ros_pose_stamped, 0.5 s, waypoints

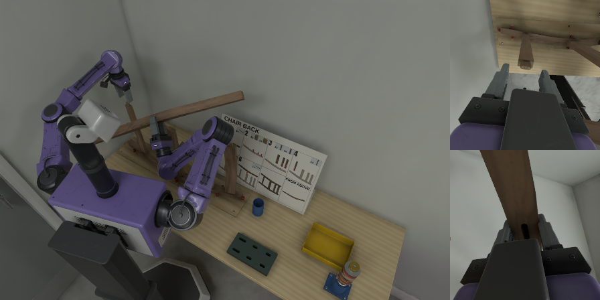R 445 29 529, 67 42 61, -70 11 70, 48. L 625 297 458, 0 0 -100, -39 -92 0, 58. Base. Camera -341 -524 1381, 62 20 -76, 28 -96 -3
right_pose: {position: {x: 0.4445, y: 0.0288, z: 0.5289}, orientation: {x: 0.117, y: 0.426, z: 0.657, w: 0.610}}
right_gripper: {position: 0.0479}
left_pose: {position: {x: 0.6245, y: 0.2969, z: 0.4577}, orientation: {x: 0.980, y: -0.201, z: 0.001, w: 0.001}}
left_gripper: {position: 0.0584}
base: {forward: 0.0000, left: 0.0000, turn_left: 0.000}

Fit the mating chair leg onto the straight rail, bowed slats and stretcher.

right_pose: {position: {x: 0.4090, y: -0.0319, z: 0.5160}, orientation: {x: 0.071, y: 0.262, z: 0.760, w: 0.591}}
right_gripper: {position: 0.0379}
left_pose: {position: {x: 0.6233, y: 0.2933, z: 0.4611}, orientation: {x: 0.980, y: -0.201, z: 0.001, w: 0.001}}
base: {forward: 0.0000, left: -0.0001, turn_left: 0.000}
